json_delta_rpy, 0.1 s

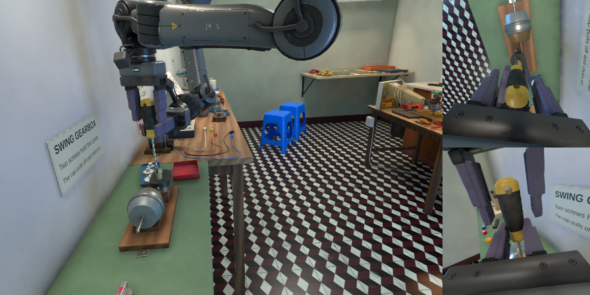R 293 73 228, 33 94 -5, 94 -34 0, 26. L 293 76 264, 0 0 -100, 94 -33 0, 58. Base. Camera 120 704 409, 1 -94 -35, -100 1 -4

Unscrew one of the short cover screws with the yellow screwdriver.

{"right": {"grip": 0.00}, "left": {"grip": 0.19}}
